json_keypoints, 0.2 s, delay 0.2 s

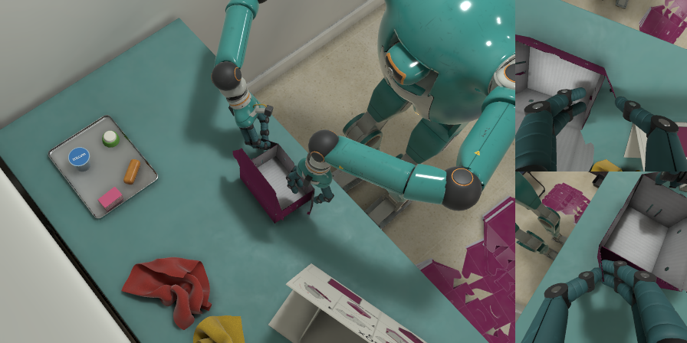R 515 -113 59, -15 52 -84, 86 48 14, 0, tips 0 -5 143, 12 7 145, -12 7 145. L 531 85 97, 8 2 -100, -29 96 0, 41, tips 0 29 144, 12 -29 146, -12 -29 146. Base. Camera 1073 480 1624, -28 -31 -91, -79 61 4
{"right": {"points": [534.0, -174.8, 159.8, 506.9, -117.4, 57.5, 524.1, -107.7, 60.3], "thumb": [0.0, -5.4, 143.0], "index": [11.5, 6.5, 145.2], "middle": [-11.5, 6.7, 145.3]}, "left": {"points": [521.7, 82.4, 216.7, 522.5, 113.9, 97.0, 540.3, 55.7, 97.3], "thumb": [0.0, 28.6, 144.5], "index": [11.5, -29.3, 145.9], "middle": [-11.5, -29.4, 146.1]}, "base": [0.0, 0.0, 0.000]}

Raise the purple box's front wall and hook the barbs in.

{"right": {"points": [540.5, -174.3, 157.9, 509.1, -117.2, 56.7, 526.4, -107.5, 58.7], "thumb": [0.0, 14.8, 130.6], "index": [11.5, -8.8, 137.3], "middle": [-11.5, -11.4, 135.6]}, "left": {"points": [517.0, 88.1, 213.9, 515.4, 120.4, 94.2, 535.7, 61.3, 94.3], "thumb": [0.0, 30.2, 146.2], "index": [11.5, -29.1, 146.9], "middle": [-11.5, -29.5, 147.0]}, "base": [0.1, 0.0, 0.000]}
